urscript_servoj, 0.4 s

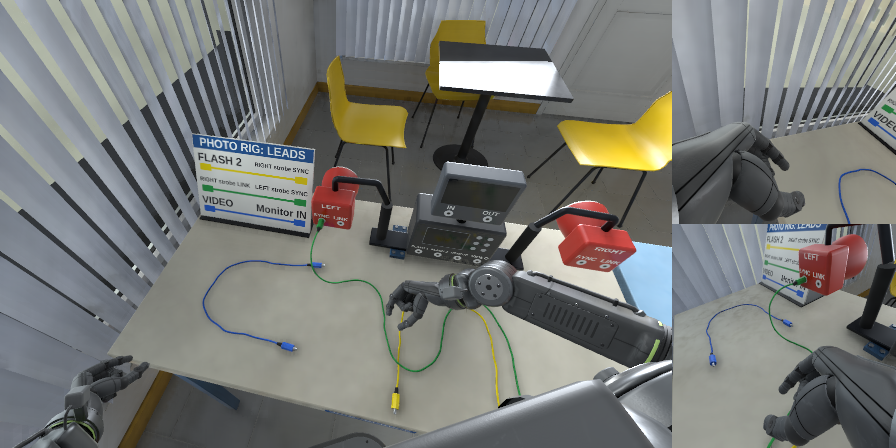R joints -16 63 -18 118 82 -39 24, 331 -201 94, -33 64 -70, 94 20 -26, 15, tips 12 20 104, 13 59 105, 5 37 62, -9 34 55, -18 33 50. L joints -43 61 -6 136 -17 -48 148, 360 281 129, 56 -53 -63, -56 -81 17, 15, tips 12 -20 104, 12 -59 105, 6 -37 63, -8 -34 56, -18 -33 50. Torso joints 879. Base. Head -15 50. Camera 126 -20 685, 62 -17 -77, -26 -97 0
servoj([-0.2773, 1.1010, -0.3219, 2.0605, 1.4316, -0.6854, 0.4108]) # right
rq_move(206) # right
set_thumb([0.012, 0.020, 0.104]) # right
set_index([0.013, 0.059, 0.105]) # right
set_middle([0.005, 0.037, 0.062]) # right
set_ring([-0.009, 0.034, 0.055]) # right
set_little([-0.018, 0.033, 0.050]) # right
servoj([-0.7480, 1.0589, -0.1104, 2.3734, -0.2976, -0.8367, 2.5748]) # left
rq_move(206) # left
set_thumb([0.012, -0.020, 0.104]) # left
set_index([0.012, -0.059, 0.105]) # left
set_middle([0.006, -0.037, 0.063]) # left
set_ring([-0.008, -0.034, 0.056]) # left
set_little([-0.018, -0.033, 0.050]) # left
set_torso([0.879])
set_base([0.000, 0.000, 0.0000])
set_head([-0.2614, 0.8739])

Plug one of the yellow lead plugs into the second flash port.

servoj([-0.1331, 1.0506, -0.4023, 1.9368, 1.7379, -0.9988, -0.2696]) # right
set_thumb([0.012, 0.019, 0.104]) # right
set_little([-0.018, 0.034, 0.050]) # right
set_middle([0.005, -0.037, 0.063]) # left
set_base([0.000, 0.000, 0.0001])
set_head([-0.2611, 0.8721])
